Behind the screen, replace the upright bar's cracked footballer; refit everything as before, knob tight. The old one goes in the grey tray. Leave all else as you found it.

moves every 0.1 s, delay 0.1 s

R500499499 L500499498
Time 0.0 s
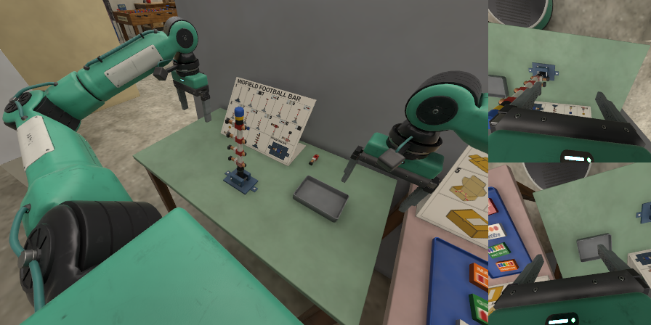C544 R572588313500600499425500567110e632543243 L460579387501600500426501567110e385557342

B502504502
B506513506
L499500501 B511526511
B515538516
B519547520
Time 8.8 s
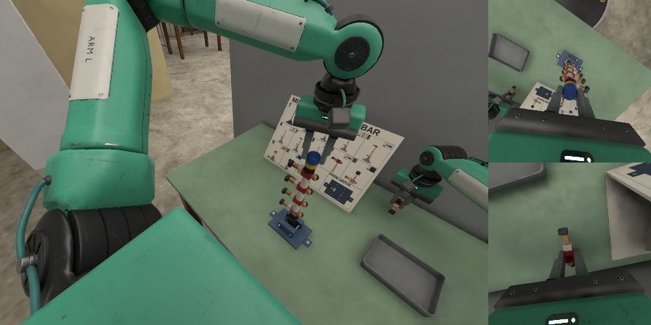C544 R634643340500600500438500578017e628572248 L538572325500600501407500537028e450501351

R504495494 L498500496499446500500e503483486
L498500496499446500500e503492493
L498500496499447500500e503494495
L498500496499450500500e504490490
R499499498 L499500496499468500500
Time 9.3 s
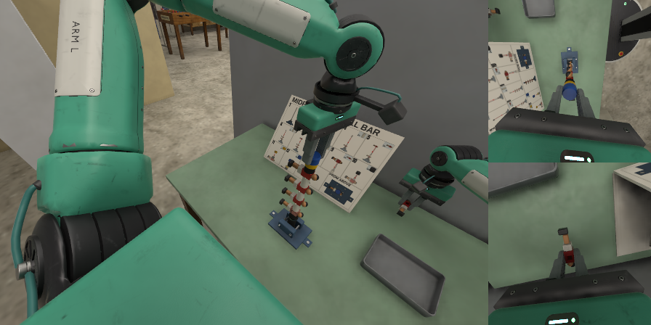C544 R637640338499600499438500578017e630571246 L538572325500600501418501442028e450493345

hold
hold
hold
R494499492501502499500 L499500497499499500511
R487499484501505499500 L500500497500503500500
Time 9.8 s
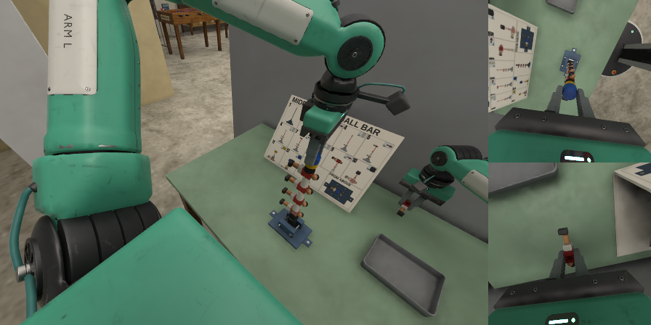C544 R636640338500600500438500578017e631571244 L538572325500600500437501422028e450491343

R478499473500508500500e514499478 L500501497500522500500
R470500465500511501500e516499473 L500501497499543500500
R466501459500513501500e517499468 L500500497499552500500
R464501457500513501500 L500500497500554500500
R463501457499513501500 L500500499500554500500e503521516
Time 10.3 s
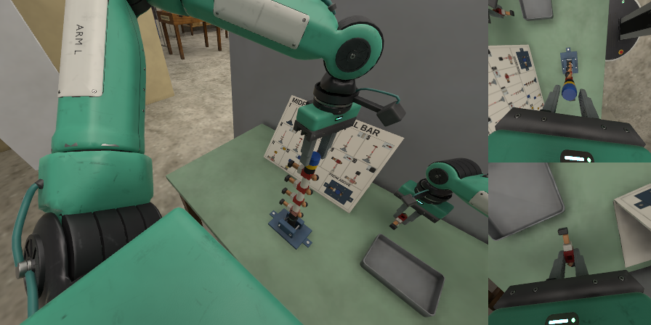C544 R624641323501600501451500587017e639571232 L538572325500600500407500463039e450497349

R463500459499513501500 L499500499500554500500
R463501459500513501500 L499499499500554500500
R463502458500513501500e507503479 L499499499500554500500e504518511
R464501458500513501500e505502482 L500499499500553500500
R463501458499514500500e505503483 L500499499500553500500
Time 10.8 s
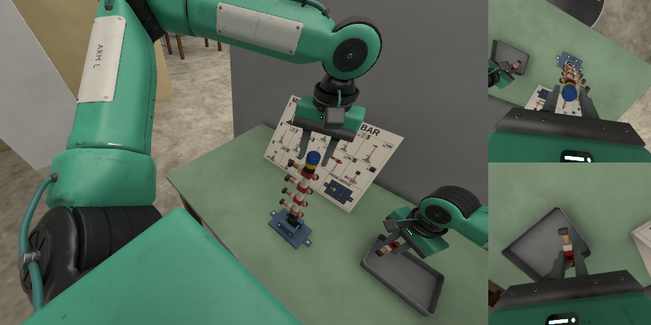C544 R602642299500600501476499597017e645572216 L538572325500600500426500568039e451508357

R464501458499514500500e503506486 L499500499500553500500
R464501458500513501500e501507488 L499500500500554500500
R463501458500513501500e502507488 L500499500500554500500
R463501458500513500500e500509493 L500499499501553500500
R464502458499513500500e500510495 L499500499501553500500
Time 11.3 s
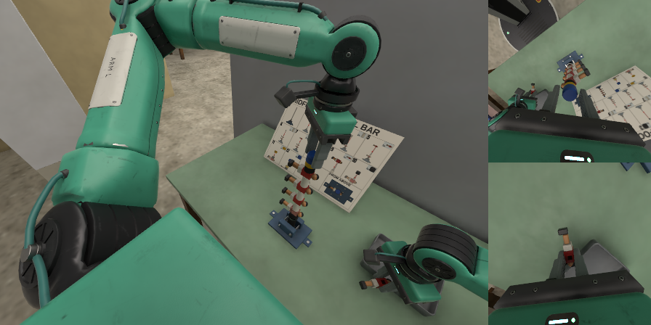C544 R585642279500600501499499600017e646574210 L538572325500600499508501600039e452515361

R465502460499512501500 L499500499500554500500
R472504468500510501500 L499499499500554500500
R480508477500507500500 L500500499500554500500e504514506
R489516487499504500500 L500500499500553500500
R495522495 L500499499500554500500e504512505
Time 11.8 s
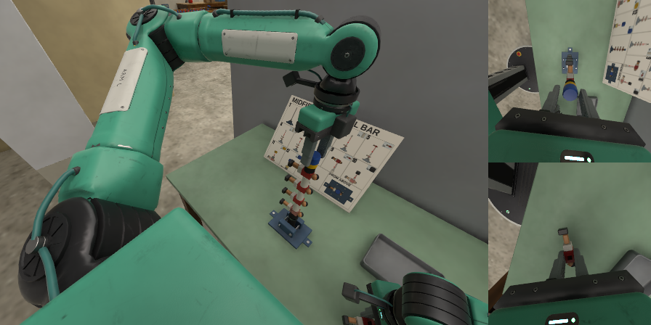C544 R569644260500600501519499598017e645581208 L538572325500600500589500546039e454523365

R499519499 L499499499500554500500
R499512499 L499499499500554499500
R499505499501500500500 L499500499500553499500e504513504
R499503500 L499500499500553500500
L500499499501553500500e505511503
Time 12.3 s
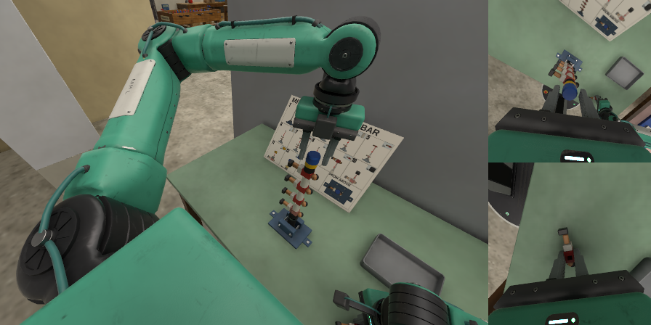C544 R568652259500600500520500598018e644586208 L538573325500600500586500450039e456531367

L500499500500554500500
L500499500500554500500e504512503
L500500499500550500484
L499499499500531500500
L499497499500507500500
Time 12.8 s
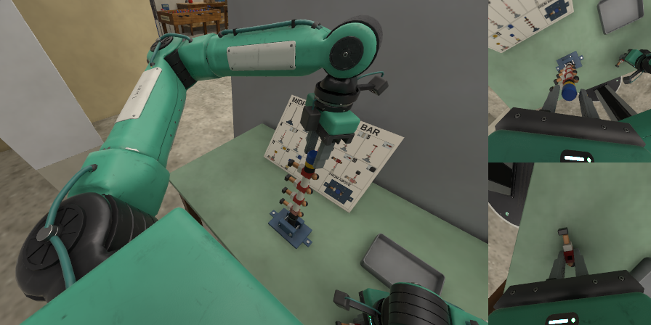C544 R568652259500600500520500598017e644586208 L538572325500600500500500400030e459537369

L499497498500478500500
L499497498500456500500e496487497
L499497498500446500493
L499497498500443500504
L499497498500443500500e496486496
